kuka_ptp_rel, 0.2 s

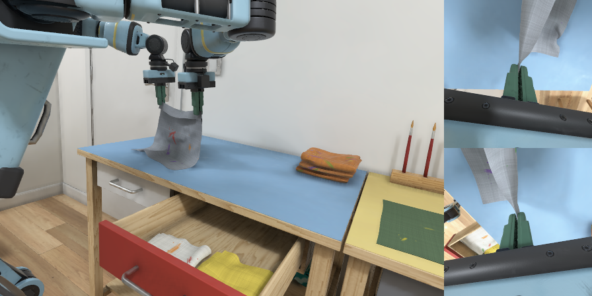R joints 117 27 -97 96 87 -84 -8, 527 -108 967, 12 -3 -99, 97 -21 12, 2. L joints 122 27 -104 82 95 -76 -48, 588 142 969, 12 -3 -99, -97 22 -12, 3. Torso joints 442. Base. Camera -122 -685 1058, 79 57 -23, 60 -79 9

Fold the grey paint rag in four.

R: PTP_REL {A1 -1.89, A2 -0.84, A3 -1.02, A4 -3.61, A5 -3.60, A6 2.45, A7 -2.07}
R: GRIP(0.0)
L: PTP_REL {A1 -2.58, A2 -2.28, A3 -0.08, A4 -4.64, A5 -2.69, A6 3.16, A7 -1.55}
L: GRIP(5.5)
